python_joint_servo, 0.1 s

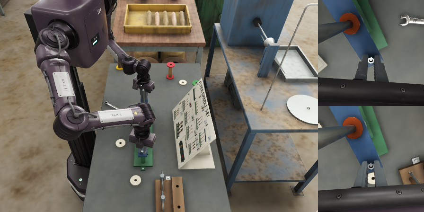R joints 57 51 -89 98 -67 -23 -137, 399 -233 109, -1 0 -100, 100 -2 -1, 11. L joints -17 16 -37 115 41 -93 73, 295 112 110, -1 0 -100, -96 27 1, 11. Torso joints 870. Base. Camera 643 -887 1124, -18 68 -72, 96 27 2
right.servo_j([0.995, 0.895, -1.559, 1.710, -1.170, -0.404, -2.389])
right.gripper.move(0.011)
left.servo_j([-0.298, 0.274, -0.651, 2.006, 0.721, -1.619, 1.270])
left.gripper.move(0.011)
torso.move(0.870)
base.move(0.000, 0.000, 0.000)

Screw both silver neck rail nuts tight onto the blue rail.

right.servo_j([0.972, 0.897, -1.526, 1.704, -1.181, -0.409, -2.201])
right.gripper.move(0.000)
left.servo_j([-0.314, 0.269, -0.627, 2.012, 0.633, -1.614, 1.125])
left.gripper.move(0.000)
